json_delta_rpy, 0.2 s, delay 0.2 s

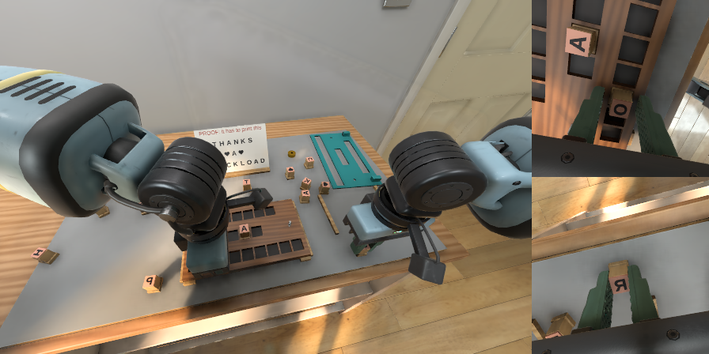R 379 -189 856, 1 0 -100, -18 98 0, 17. L 357 84 863, 0 0 -100, -98 -19 0, 34. Base. Head 0 47. Camera 220 0 1223, 68 0 -73, 0 -100 0

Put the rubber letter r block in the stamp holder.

{"right": {"position": {"x": -0.2, "y": 0.0, "z": 11.8}, "grip": 0.00}, "left": {"position": {"x": 0.1, "y": -0.1, "z": 9.7}}}
